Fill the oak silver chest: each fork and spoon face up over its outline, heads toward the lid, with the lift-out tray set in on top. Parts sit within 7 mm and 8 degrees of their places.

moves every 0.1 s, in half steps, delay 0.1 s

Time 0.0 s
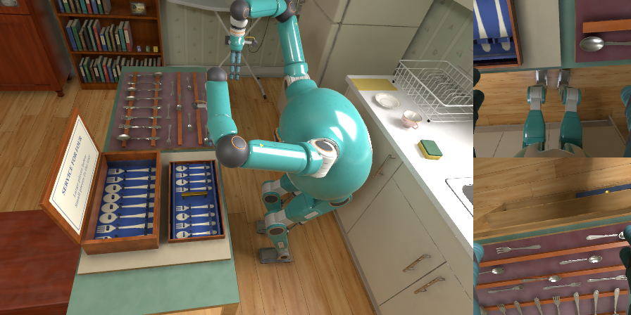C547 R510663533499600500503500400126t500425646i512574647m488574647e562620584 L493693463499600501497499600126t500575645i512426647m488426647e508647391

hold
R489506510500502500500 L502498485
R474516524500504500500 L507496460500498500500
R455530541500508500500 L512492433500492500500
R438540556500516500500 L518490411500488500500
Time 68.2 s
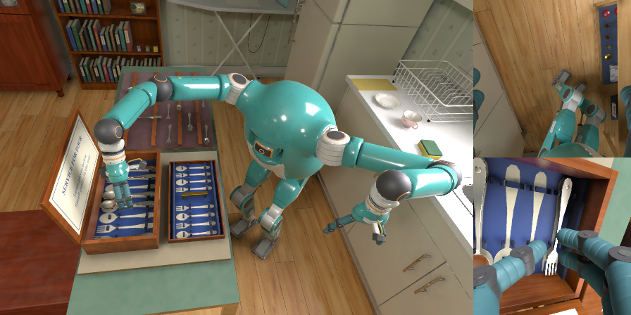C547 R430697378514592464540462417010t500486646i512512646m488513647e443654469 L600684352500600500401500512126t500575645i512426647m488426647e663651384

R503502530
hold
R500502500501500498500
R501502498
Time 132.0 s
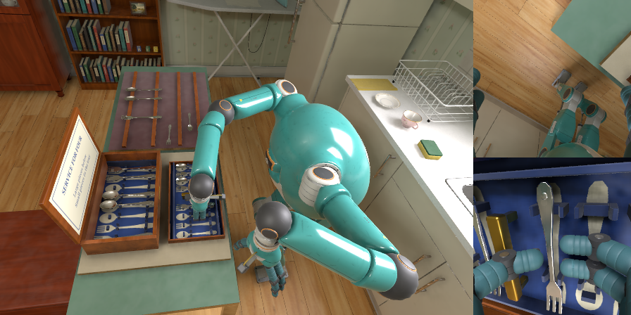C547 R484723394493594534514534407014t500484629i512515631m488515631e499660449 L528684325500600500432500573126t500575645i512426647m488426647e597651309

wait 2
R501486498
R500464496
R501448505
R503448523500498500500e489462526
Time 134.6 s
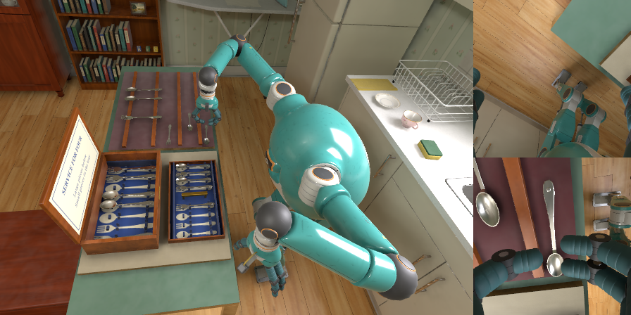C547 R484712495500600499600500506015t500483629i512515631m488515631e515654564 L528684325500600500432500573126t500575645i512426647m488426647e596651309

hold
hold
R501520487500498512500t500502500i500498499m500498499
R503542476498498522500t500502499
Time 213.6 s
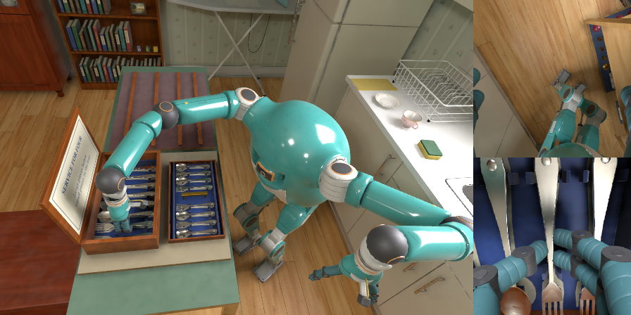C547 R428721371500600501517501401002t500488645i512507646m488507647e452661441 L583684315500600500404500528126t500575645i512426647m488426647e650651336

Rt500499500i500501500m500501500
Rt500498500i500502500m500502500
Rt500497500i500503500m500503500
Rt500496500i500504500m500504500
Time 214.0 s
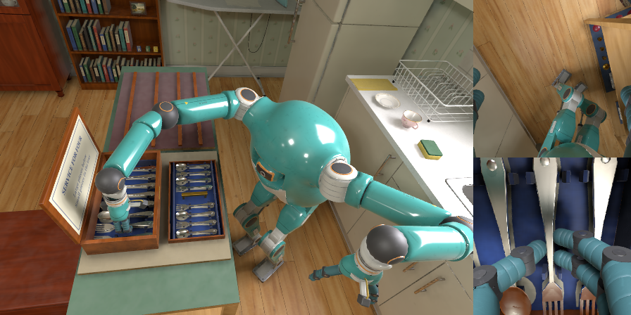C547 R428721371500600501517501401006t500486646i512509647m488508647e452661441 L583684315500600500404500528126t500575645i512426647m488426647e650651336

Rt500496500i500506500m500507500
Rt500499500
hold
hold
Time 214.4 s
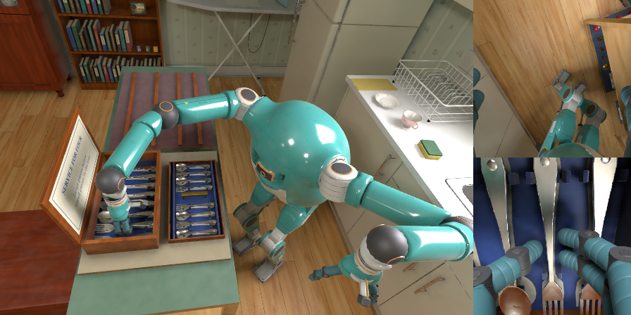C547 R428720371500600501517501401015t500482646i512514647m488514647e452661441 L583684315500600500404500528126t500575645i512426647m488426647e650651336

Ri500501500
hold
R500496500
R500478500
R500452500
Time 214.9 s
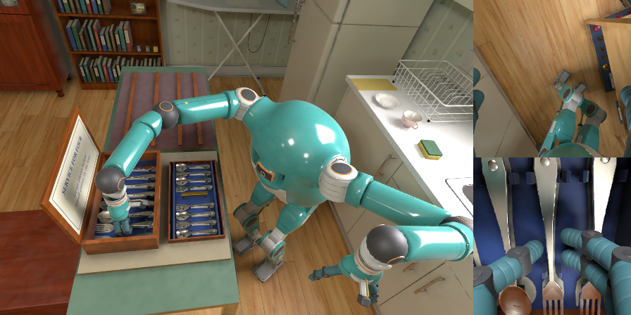C547 R428720371500600501517501401016t500483646i512516647m488516647e452661441 L583684315500600500404500528126t500575645i512426647m488426647e650651336

R500426500
R502412501
R511420504
R523442512
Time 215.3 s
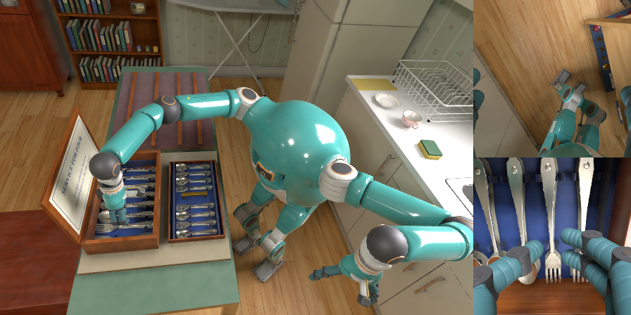C547 R428706371500600501517501401016t500483646i512516647m488516647e454655440 L583684315500600500404500528126t500575645i512426647m488426647e650651336

R544470528e485468549
R566492542
R581504551
R586512551500502500500
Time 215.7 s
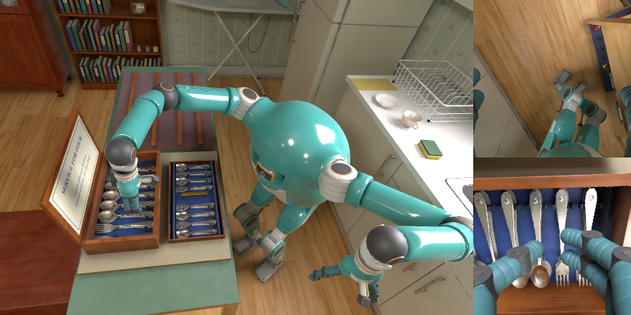C547 R440698378499600500517501401016t500483646i512516647m488516647e451648449 L583684315500600500404500528126t500575645i512426647m488426647e650651336

R587518554e484488558
R588518552
R588516552
R587516554500500500500
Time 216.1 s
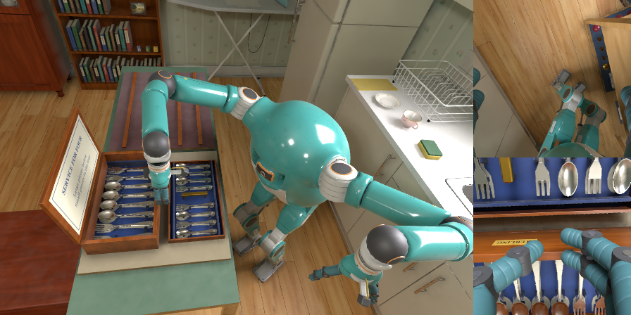C547 R459701389498600500516500401016t500483646i512516647m488516647e448646462 L583684315500600500404500528126t500575645i512426647m488426647e650651336

R585516553e498490527
R586516551e500490519
R572514543e503490511
R553510532
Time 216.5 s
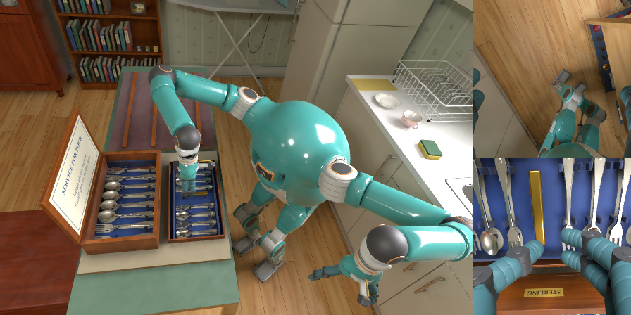C547 R475704399498600499516500401016t500483646i512516647m488516647e447644468 L583684315500600500404500528126t500575645i512426647m488426647e650651336

R531506518
hold
hold
hold
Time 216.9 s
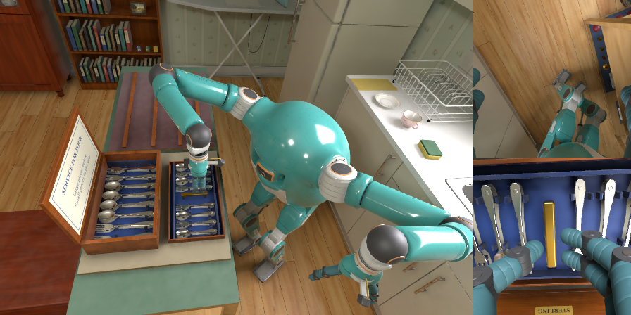C547 R483706404498600500516500401016t500483646i512516647m488516647e447643469 L583684315500600500404500528126t500575645i512426647m488426647e650651336

R493516500t500498500i500502500m500502500
R485532502t500496500i500504500m500504500
R485546502500502500500
R490550501
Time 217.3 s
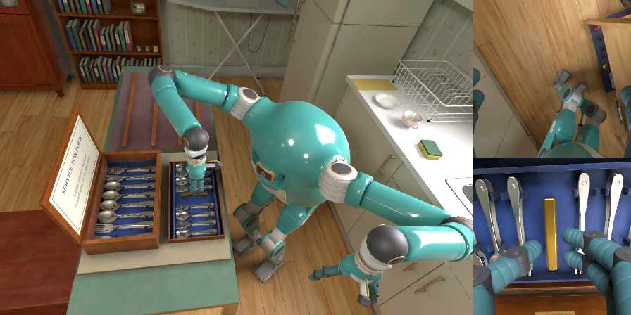C547 R481710404498600500516500401021t500481646i512518647m488518647e446645470 L583684315500600500404500528126t500575645i512426647m488426647e650651336

R497540501
R500524500
R500512500
hold
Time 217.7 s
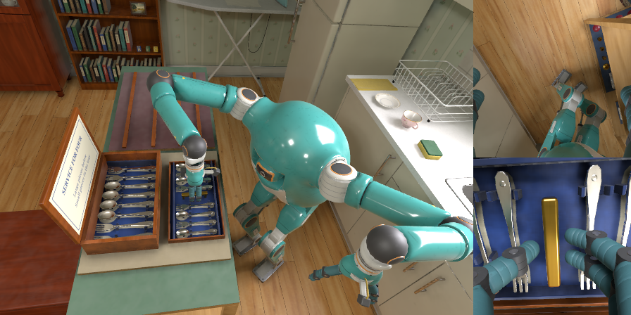C547 R480718404498600500516500401024t500479646i512520647m488520647e445649469 L583684315500600500404500528126t500575645i512426647m488426647e650651336

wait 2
Rt500506500i500495500m500494500
hold
Rt500506500i500495500m500494500
Rt500506500i500495500m500494500
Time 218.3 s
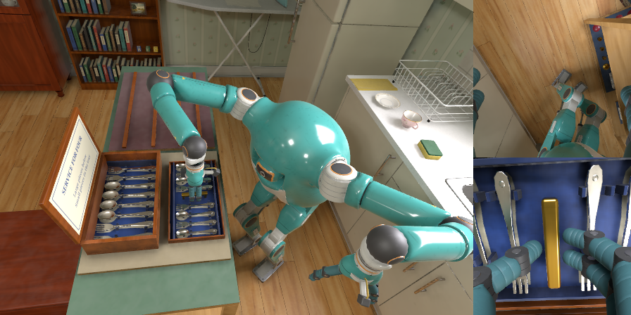C547 R480718404498600500515500401017t500483646i512517647m488516647e445650469 L583684315500600500404500528126t500575645i512426647m488426647e650651336

Rt500506500i500495500m500494500
Rt500501499i500497500m500499499
Rt500511495i500492497m500491496
Rt500521489i500485493m500483492
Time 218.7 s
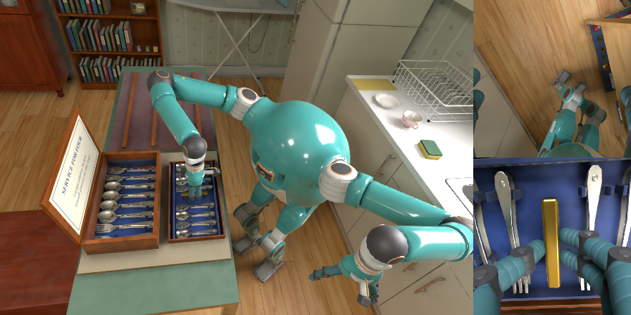C547 R480718404498600500515500401011t500486647i512514648m488514648e445650469 L583684315500600500404500528126t500575645i512426647m488426647e650651336

Rt500528484i500479489m500477489
hold
R500496500
R500486500
R500468500
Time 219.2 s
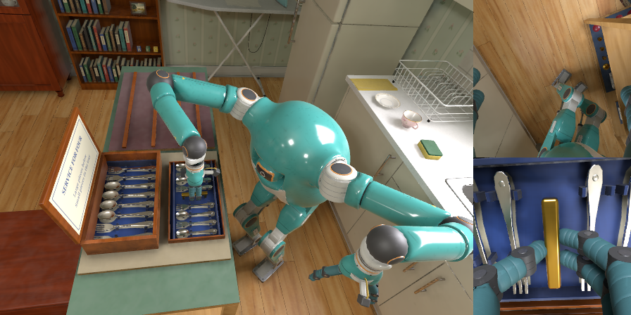C547 R480718404498600500515500401008t500488645i512512646m488512647e445650469 L583684315500600500404500528126t500575645i512426647m488426647e650651336

R500444500e508470510
R500426500e512460512
R501418498
R500422500
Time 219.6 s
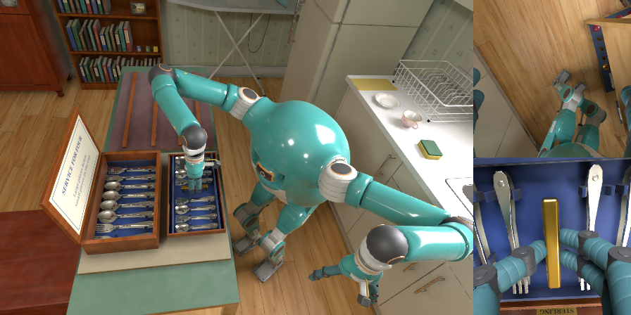C547 R480706404498600500515500401008t500488645i512513646m488512647e446644471 L583684315500600500404500528126t500575645i512426647m488426647e650651336

R500438500
R500454500
R500476500
R500490500
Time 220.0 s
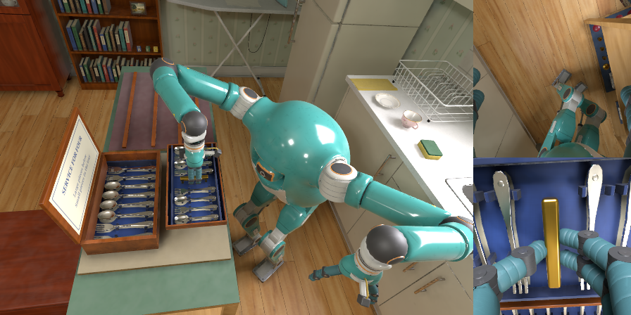C547 R480695404498600500515500401008t500488645i512513646m488512647e448639472 L583684315500600500404500528126t500575645i512426647m488426647e650651336

hold
hold
R488498497
R468496495
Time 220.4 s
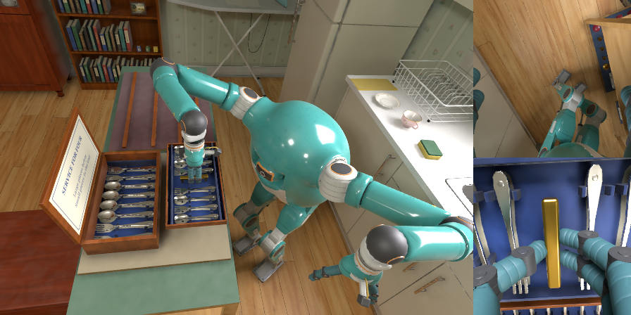C547 R480694404498600500515500401008t500488645i512513646m488512647e448639472 L583684315500600500404500528126t500575645i512426647m488426647e650651336

R446496493
R429494490e495506516
R417494487498500499500e496508511
R408494487e493514508
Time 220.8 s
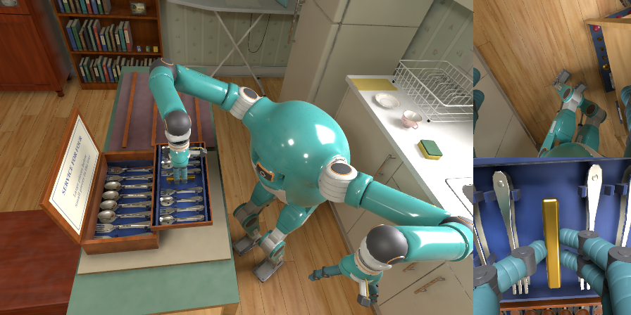C547 R467693402499600500515500401008t500488645i512513646m488512647e447641474 L583684315500600500404500528126t500575645i512426647m488426647e650651336

R405498487501500498500e494516499
R403498486504500498500e497512486
R404500485505500496500e499512478
R406498486502500497500e499512474
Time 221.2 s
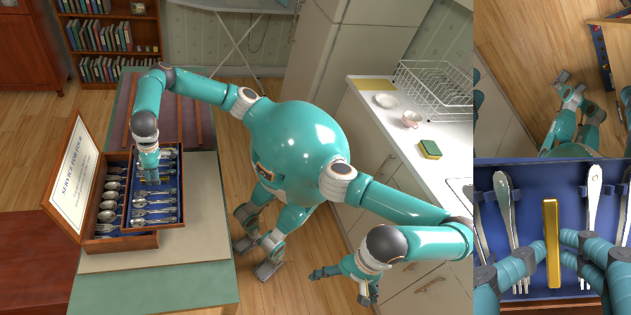C547 R445694399501600502515501401008t500488645i512513646m488512647e446644474 L583684315500600500404500528126t500575645i512426647m488426647e650651336

R414500488501500498500e499516471
R423498489501500498500e502510469
R442500491e503506472
R462498494e502506480
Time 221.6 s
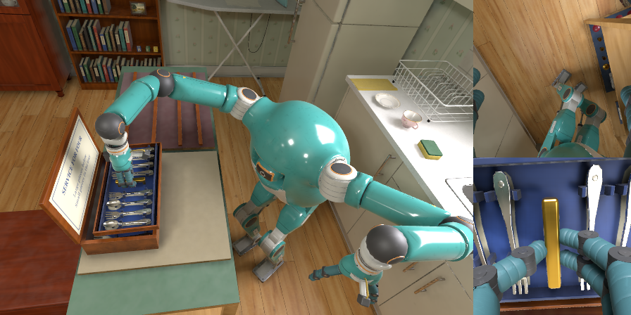C547 R427694397505600503515502401008t500488645i512513646m488512647e446647467 L583684315500600500404500528126t500575645i512426647m488426647e650651336

R481496496e502502489
Re502498497
hold
hold
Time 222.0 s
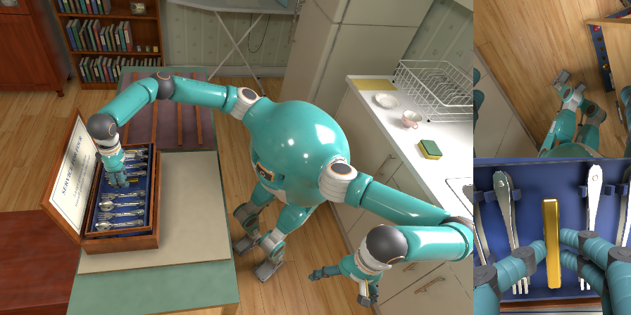C547 R424695396504600503515502401008t500488645i512513646m488512647e446648464 L583684315500600500404500528126t500575645i512426647m488426647e650651336

hold
hold
R500500500
R500504500
R501506503501500498500
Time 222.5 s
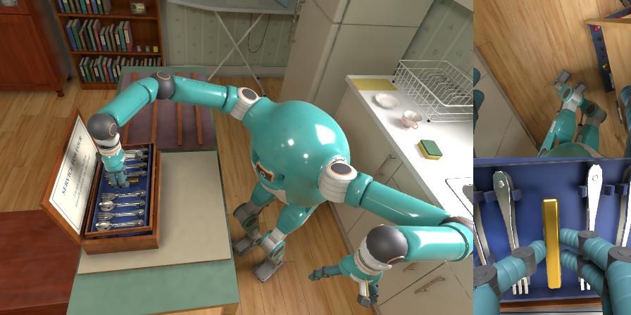C547 R424695396504600503515502401008t500488645i512513646m488512647e446648464 L583684315500600500404500528126t500575645i512426647m488426647e650651336

R501508503
R500508500
R499506497
R499504497
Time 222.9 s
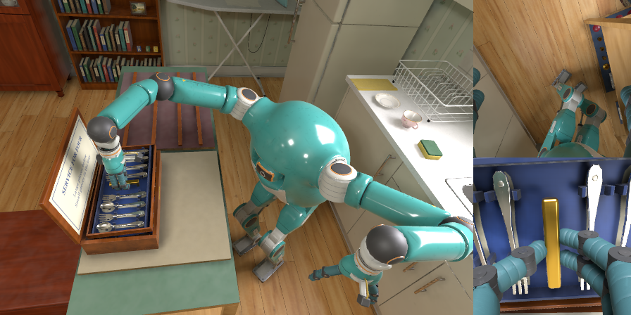C547 R423697397505600503515503401008t500488645i512513646m488512647e446650465 L583684315500600500404500528126t500575645i512426647m488426647e650651336

R498502496
R496500495
R497500493
R496502495
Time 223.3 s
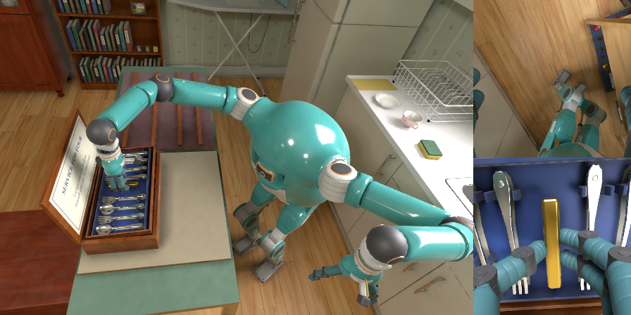C547 R423699396505600503515503401008t500488645i512513646m488512647e446650463 L583684315500600500404500528126t500575645i512426647m488426647e650651336

R499504497
R501506498
R501508498497500501500
R501508498496500502500
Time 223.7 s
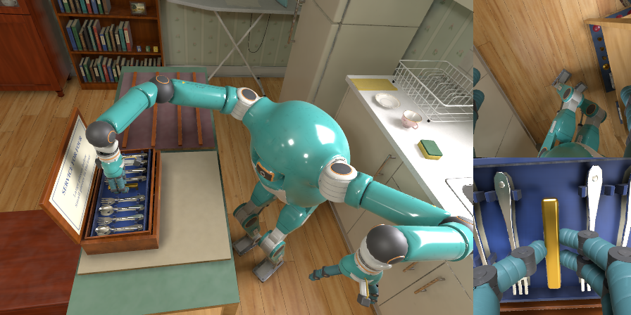C547 R422700395505600504515503401008t500488645i512512646m488512647e446651463 L583684315500600500404500528126t500575645i512426647m488426647e649651336

R501506498497500505500
R502506501497500505500
R503508502
R503508502496500502500
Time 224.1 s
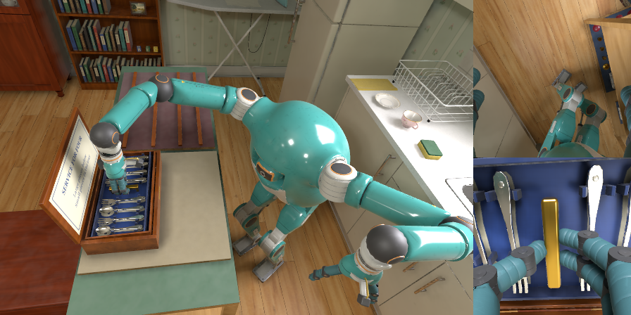C547 R423703395502600501515501401008t500488645i512512646m488512647e445652466 L583684315500600500404500528126t500575645i512426647m488426647e650651336

R505506503
R504506505498500503500t500526486i500479490
R502506504
R501506503499500502500
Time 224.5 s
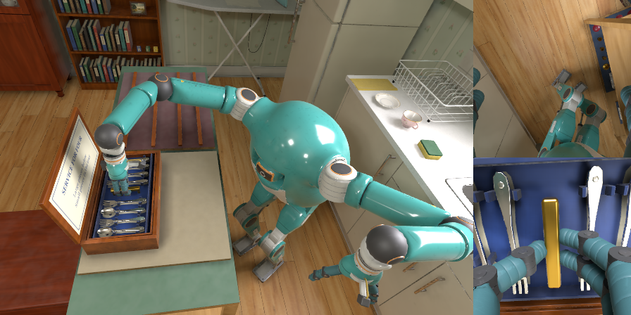C547 R423705396500600499515499401008t500488645i512513646m488512647e444653468 L583684315500600500404500528126t500575645i512426647m488426647e650651336

R500506500
R500506500e500498500
R503508499e500500500
R503508499
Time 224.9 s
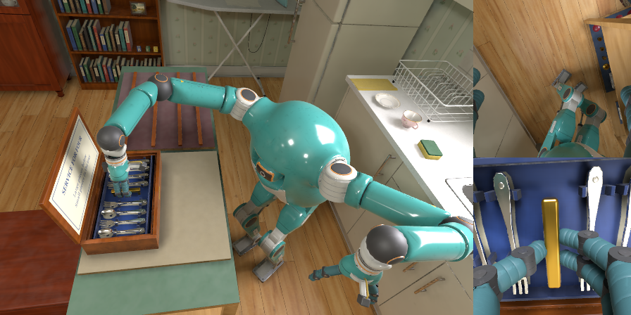C547 R423708396500600499515499401008t500488645i512512646m488512647e444653469 L583684315500600500404500528126t500575645i512426647m488426647e650651336

R500508500
hold
hold
R499502502t500520490i500484493m500483492
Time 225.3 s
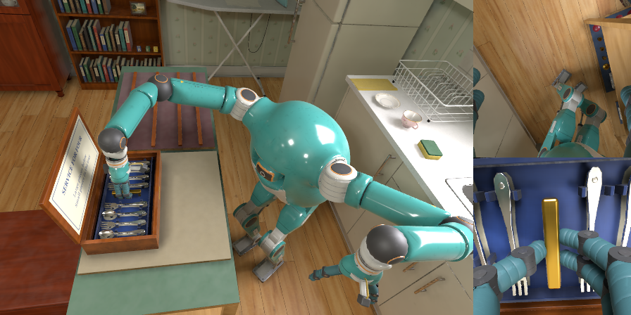C547 R423709396499600498515499401008t500487645i512513646m488513647e444654469 L583684315500600500404500528126t500575645i512426647m488426647e650651336

Rt500507497i500494498m500494498
Rt500499500i500501500m500501500
Rt500498500i500502500m500502500
Rt500497500i500503500m500503500
R500502500t500496500i500504500m500504500
Rt500488500i500512500m500512500
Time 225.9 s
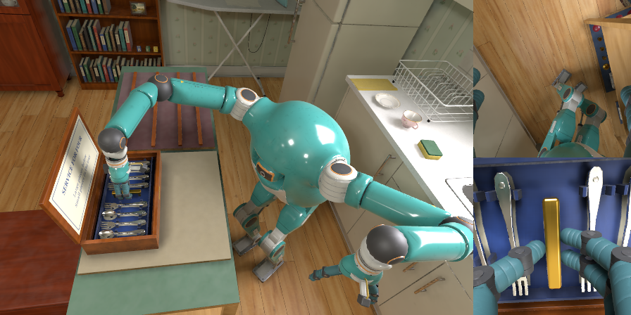C547 R423709396499600499515499401015t500485645i512516647m488516647e444654469 L583684315500600500404500528126t500575645i512426647m488426647e650651336

Rt500481500i500519500m500518500
Rt500476500i500524500m500524500
Rt500473500i500527500m500526500
Rt500479500i500520500m500528499
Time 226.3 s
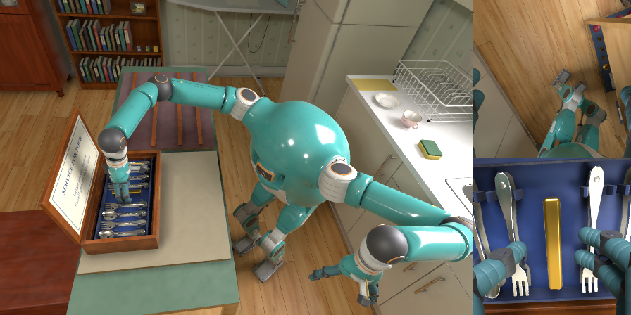C547 R423709396499600499515499401054t500463646i512536647m488531647e444654469 L583684315500600500404500528126t500575645i512426647m488426647e649651336

Rm500528498
Ri500505499m500530497
Rm500531497
Rm500533497
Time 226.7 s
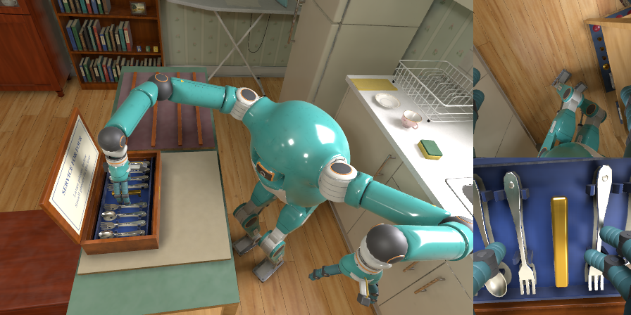C547 R423709397499600499515499401083t500447646i512552647m488540646e443654470 L583684316500600500404500528126t500575645i512426647m488426647e649651336

Rm500513499
Rm500493501
Rm500487502
R500496500m500489502
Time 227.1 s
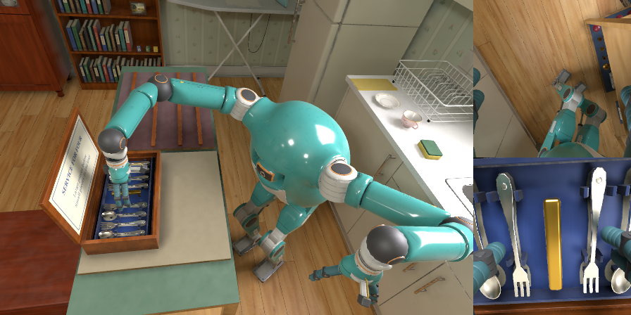C547 R423710396499600499515499401094t500446646i512553646m488561645e444654469 L583684315500600500404500528126t500575645i512426647m488426647e650651336

R500478500
R502454501
R512424503e512460500
R527404505
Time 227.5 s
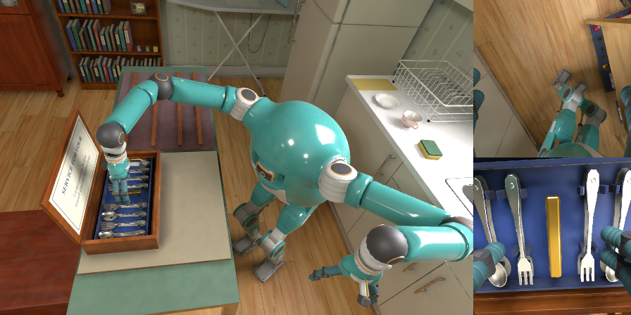C547 R424703396500600499515499401090t500446646i512553646m488553647e444652469 L583684315500600500404500528126t500575645i512426647m488426647e650651336

R554406507
R579424512
R596440515
R602454517e512466519
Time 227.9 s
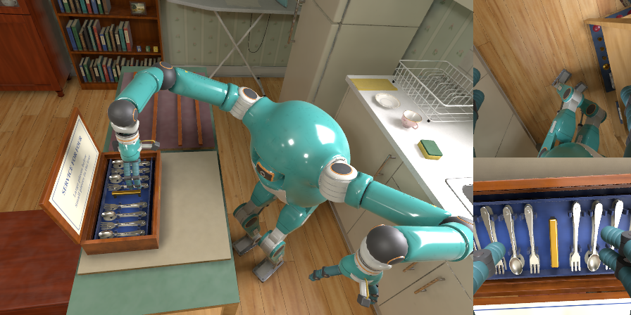C547 R437684398499600498515499401090t500446646i512553646m488553647e447643471 L583684315500600500404500528126t500575645i512426647m488426647e650651336

R590468514
R568478510
R538490506
hold
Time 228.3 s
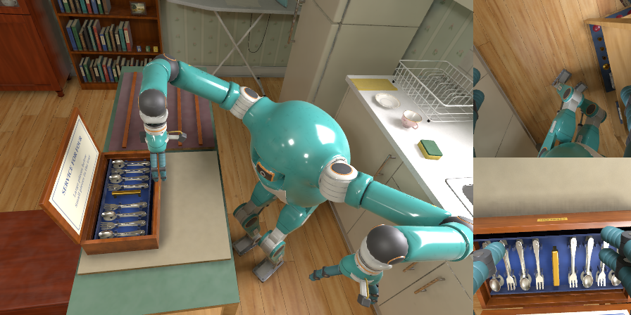C547 R455677401499600498515499401090t500446646i512553646m488553647e449637474 L583684315500600500404500528126t500575645i512426647m488426647e650651336

hold
hold
hold
hold
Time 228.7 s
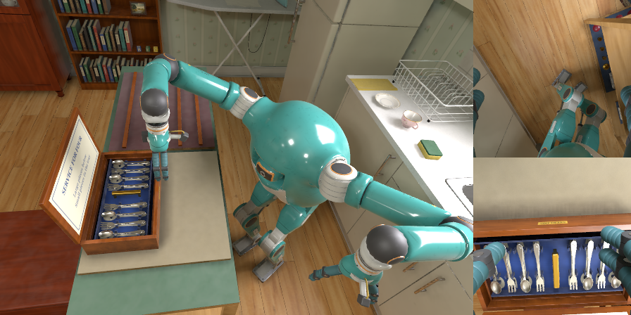C547 R456677401499600498515499401090t500446646i512553646m488553647e449637475 L583684315500600500404500528126t500575645i512426647m488426647e650651336

hold
hold
hold
hold
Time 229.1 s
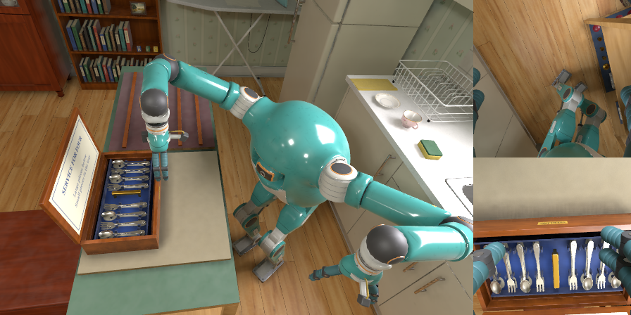C547 R456677401499600498515499401090t500446646i512553646m488553647e449637474 L583684315500600500404500528126t500575645i512426647m488426647e650651336

hold
hold
hold
hold
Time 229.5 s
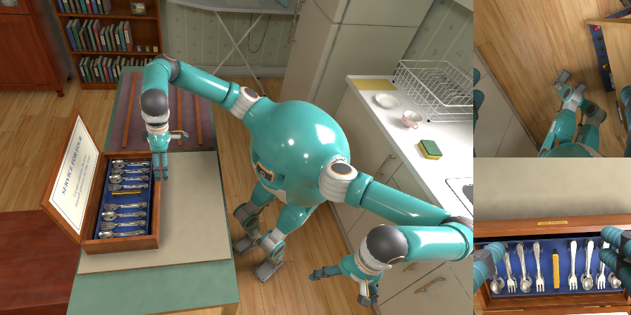C547 R456677401499600498515499401090t500446646i512553646m488553647e449637474 L583684315500600500404500528126t500575645i512426647m488426647e650651336

done
